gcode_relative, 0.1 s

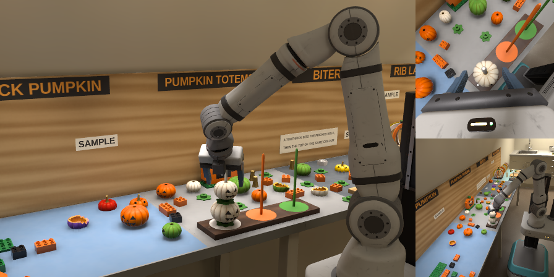R 199 -387 948, -39 -38 -84, -70 71 0, 80. Base. Camera 867 586 1334, -52 -83 -22, -85 53 1

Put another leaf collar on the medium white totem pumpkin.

G91 G1 X-6.6 Y-19.1 Z4.2 A1.6 B-1.7 C4.1 S79.8
